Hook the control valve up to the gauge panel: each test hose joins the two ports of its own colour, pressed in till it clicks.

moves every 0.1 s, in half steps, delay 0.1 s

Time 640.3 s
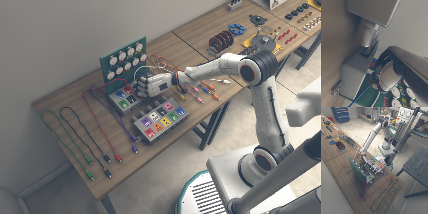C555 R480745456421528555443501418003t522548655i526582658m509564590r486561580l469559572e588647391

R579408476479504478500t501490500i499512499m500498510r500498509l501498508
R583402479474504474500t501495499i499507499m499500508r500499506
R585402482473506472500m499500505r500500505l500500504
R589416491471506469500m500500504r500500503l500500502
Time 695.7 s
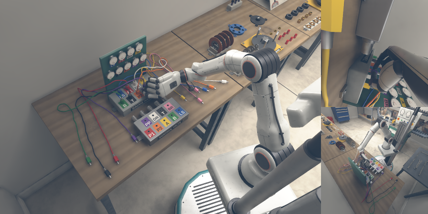C555 R488748452413532537458492409002t525550654i526581657m509564588r486561579l468560572e591650397

R502484499t504521489i504480488m500500499r500501499l500501499
R502488499t503517492i503484491m500501497r499501498l500501498
Rt502513494i503487494m500501498l500501499
Ri502488493m500500501r499500500l501500501
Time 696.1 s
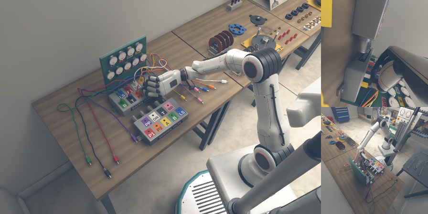C555 R488746452413532537458492409002t526550655i526581658m509565587r486562578l468560571e591649396

Ri501487493m500499502r500500501l501499501
hold
hold
R504500495511500495500
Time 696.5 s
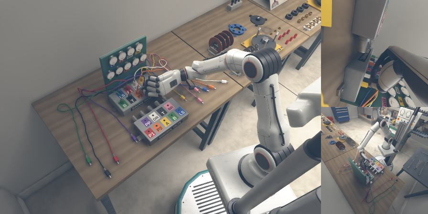C555 R488746452413532537458492409002t526550655i526581658m509564588r485562578l468560571e591649396

R505502492521498489500
R504504495516498492500t502514492i503487492m500500501r500500501l501500501
R503508498505500497500t502517491i504484491
R506514499t502519490i504482489
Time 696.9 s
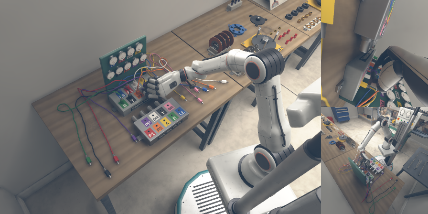C555 R489747452414532540459504409002t526550655i526581658m509564588r485562579l468560571e592647394

R508512497t501515492i501485491m500500499r500500499l501500500
R507516503i495484490
R503518501t501509497i497491496m500499500
R502506499t501510497i501489495m500500501r500500501l501499501
